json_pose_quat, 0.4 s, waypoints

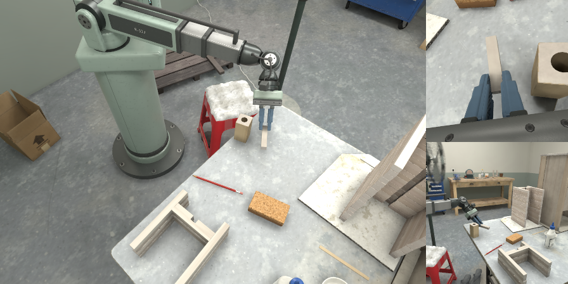R 499 584 67, 72 -9 -69, -20 -98 -8, 17. Camera 1080 372 796, -58 3 -81, 5 100 0
{"arm": {"position": [0.499, 0.584, 0.067], "rotation": [0.003, 0.911, -0.111, 0.396], "gripper": 0.017}}

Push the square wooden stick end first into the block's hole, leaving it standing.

{"arm": {"position": [0.502, 0.581, 0.108], "rotation": [-0.174, 0.874, -0.293, 0.346], "gripper": 0.000}}
